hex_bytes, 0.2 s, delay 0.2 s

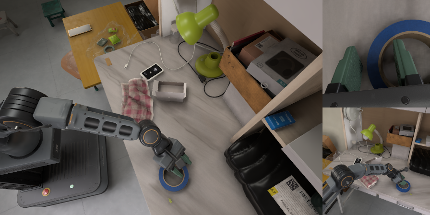R 58 667 104, 59 67 -45, -61 1 -79, 44. Camera 692, -2 89 46, 100 2 0

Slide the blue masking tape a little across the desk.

7FB803802800800800F63
